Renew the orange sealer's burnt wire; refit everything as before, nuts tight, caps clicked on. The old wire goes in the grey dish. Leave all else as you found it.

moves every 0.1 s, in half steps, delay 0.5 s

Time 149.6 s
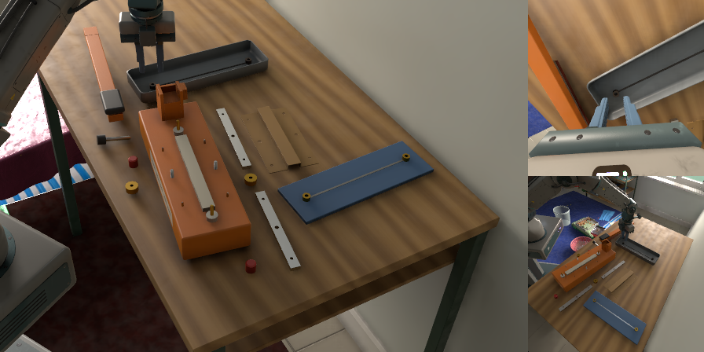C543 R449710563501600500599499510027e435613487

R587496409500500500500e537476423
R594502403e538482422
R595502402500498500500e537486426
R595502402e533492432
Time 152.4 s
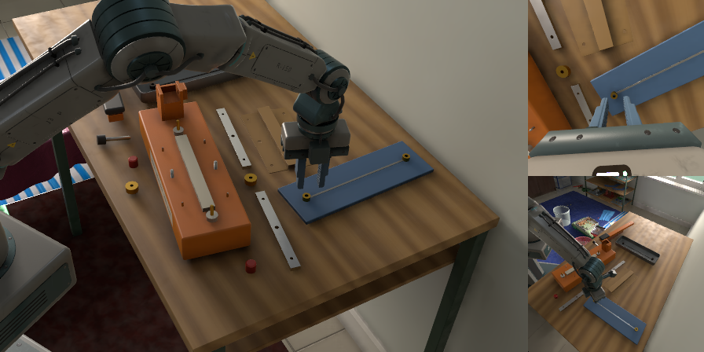C543 R530717478500600500599500514027e464615437

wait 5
R494512502
R491524502
R491538502
R494542502
R497538503
R497526503
R497514500
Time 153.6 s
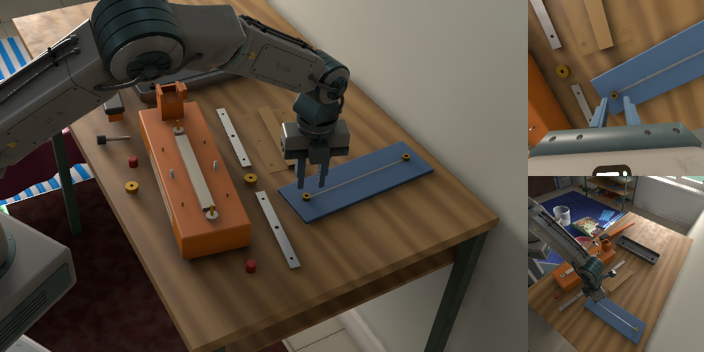C543 R530719478500600500599500514027e464615437

hold
hold
hold
R497506500500500500473
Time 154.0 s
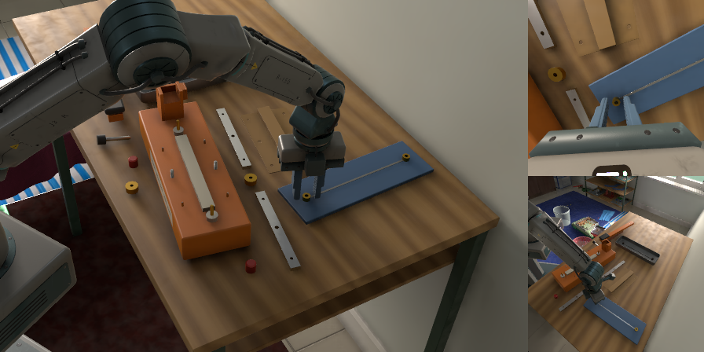C543 R529725478500600500599500514027e466618438

hold
hold
hold
hold
hold
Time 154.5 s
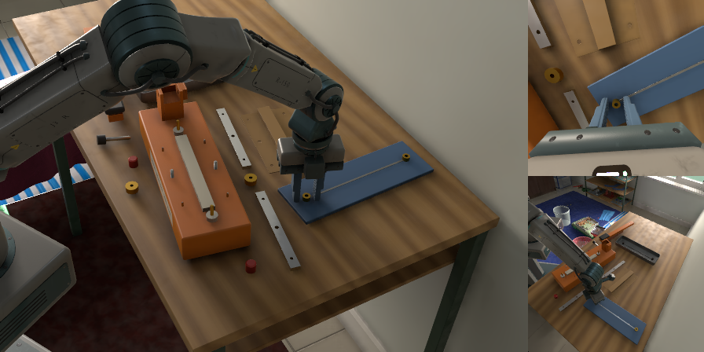C543 R529726478501600500599499514013e466618438

R497496500
R496484501498502501500
R494462502498510501500
R490448506500520500500
R474448512500530500500
R452460523500538500500
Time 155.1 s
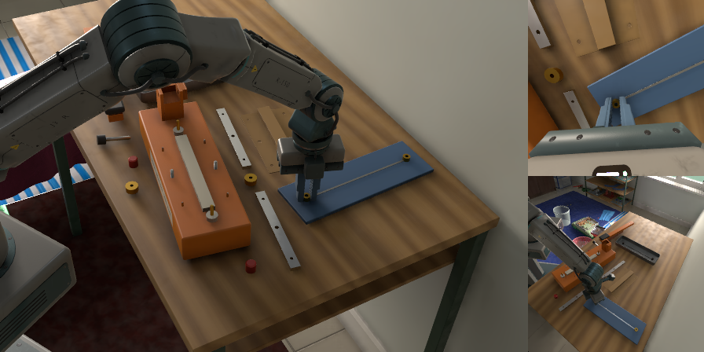C543 R529725478500600500599500514013e466618438

R426466537500550500500
R409466547500564500500e450452522
R394464552500578500500e441448527
R388462554500588500500e432450532
